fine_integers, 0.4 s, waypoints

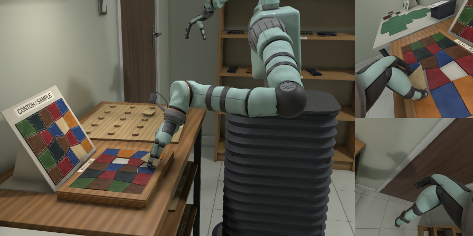R 360 -376 274, 0 0 -100, 91 -42 0, 81, tips 13 -10 103, 18 89 104, 3 90 105. L 350 534 42, 44 -6 -90, 11 -99 12, 33, tips 13 -8 105, 13 -71 105, 6 -37 55. Base. Camera 88 1537 486, 18 -94 -30, -98 -18 0
36038,-37600,27445,-26476,-16905,-42,8060,1260,-1036,10329,1783,8899,10428,340,8963,10528,35039,53423,4165,29611,2061,6815,3337,1260,-802,10462,1264,-7123,10544,551,-3675,5490,0,0,0

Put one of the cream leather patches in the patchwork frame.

36040,-37580,27456,-26468,-16897,-45,8060,1258,-1031,10331,1785,8896,10429,337,8961,10529,34891,53486,3971,30285,1836,7120,1871,1275,-1490,10437,1287,-6443,10539,549,-3672,5538,-5,1,0
